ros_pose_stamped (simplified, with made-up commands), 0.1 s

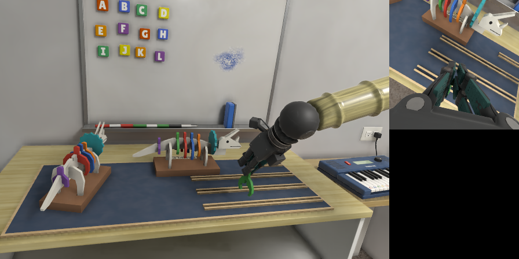R 718 -219 135, 62 -3 -79, -4 -100 0, 7. Base. Camera 186 316 485, 79 -51 -33, -52 -85 8
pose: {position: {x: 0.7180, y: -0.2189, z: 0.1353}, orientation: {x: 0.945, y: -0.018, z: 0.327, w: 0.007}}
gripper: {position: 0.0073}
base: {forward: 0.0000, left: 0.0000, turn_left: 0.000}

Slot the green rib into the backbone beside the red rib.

pose: {position: {x: 0.7427, y: -0.1753, z: 0.1552}, orientation: {x: 0.945, y: 0.024, z: 0.327, w: -0.008}}
gripper: {position: 0.0004}
base: {forward: -0.0001, left: 0.0000, turn_left: 0.000}
